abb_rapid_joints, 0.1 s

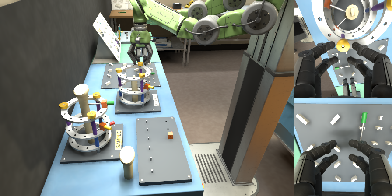R joints 19 -19 75 33 34 -108 -76, 469 -333 75, 0 0 -100, -3 100 0, 24, tips 18 -20 147, 18 20 146, -18 21 146, -18 -20 146. L joints -34 8 48 53 54 -140 -104, 482 -77 175, 0 0 -100, 97 -23 0, 34, tips 18 26 146, 18 -24 146, -18 -18 145, -18 18 145. Torso joints 821. Base. Camera 524 856 564, -6 -84 -54, -100 8 0
T_ROB_R: MoveAbsJ [19.0,-19.3,75.5,32.9,34.2,-107.8,-76.4], vmax, fine, tool0;
T_ROB_R: g_MoveTo 24.3;
T_ROB_R: Set_thumb [18.3,-20.4,146.7];
T_ROB_R: Set_index [18.4,19.9,146.3];
T_ROB_R: Set_middle [-18.4,20.6,146.3];
T_ROB_R: Set_ring [-18.4,-20.2,146.3];
T_ROB_L: MoveAbsJ [-34.4,8.3,48.1,52.8,54.1,-140.3,-104.5], vmax, fine, tool0;
T_ROB_L: g_MoveTo 34.4;
T_ROB_L: Set_thumb [18.0,26.0,146.2];
T_ROB_L: Set_index [18.4,-24.4,146.3];
T_ROB_L: Set_middle [-18.4,-18.3,144.6];
T_ROB_L: Set_ring [-18.4,18.2,144.6];
Set_torso [820.5];
Set_base [0.0,0.0,0.0];

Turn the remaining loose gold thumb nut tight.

T_ROB_R: g_MoveTo 24.8;
T_ROB_R: Set_thumb [18.3,-20.7,146.8];
T_ROB_R: Set_index [18.4,20.2,146.4];
T_ROB_R: Set_middle [-18.4,20.9,146.4];
T_ROB_R: Set_ring [-18.4,-20.5,146.4];
T_ROB_L: MoveAbsJ [-33.8,8.9,51.7,46.4,51.1,-136.2,-78.5], vmax, fine, tool0;
T_ROB_L: g_MoveTo 33.7;
T_ROB_L: Set_thumb [18.8,25.3,146.2];
T_ROB_L: Set_index [18.4,-25.0,146.2];
T_ROB_L: Set_middle [-18.4,-22.5,146.1];
T_ROB_L: Set_ring [-18.4,24.2,146.6];
